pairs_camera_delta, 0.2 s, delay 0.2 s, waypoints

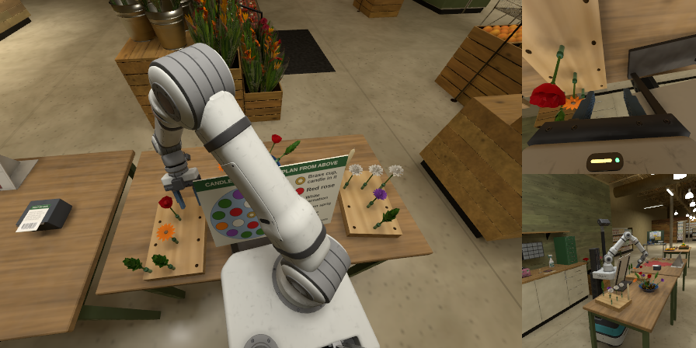R -246 103 703, 20 90 40, 98 -20 -2, 53. Base. Head -14 54. Camera 830, 0 -59 -81

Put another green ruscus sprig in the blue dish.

position x=-59 y=+38 z=-40 rotation rx=-9.3 ry=-0.8 rz=+1.1 | base forward=+0 left=+0 turn_left=+0.0
